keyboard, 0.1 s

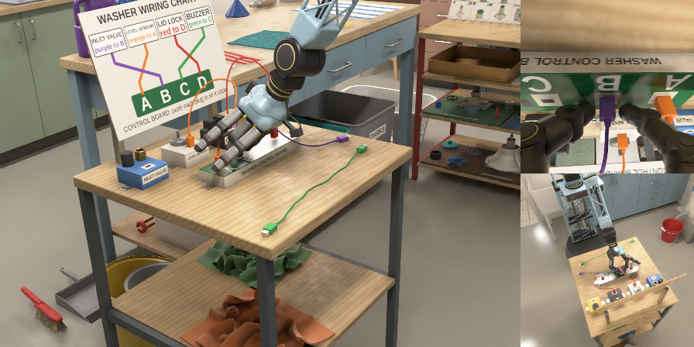R -72 563 1401, -50 82 30, -61 -8 -79, 25, tips 0 -25 176, 30 120 161, 0 23 178, -30 122 159. Base. Camera 619, -2 41 91, 100 5 0

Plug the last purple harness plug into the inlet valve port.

> z4 thumb 0 1 -1 middle 0 -1 0
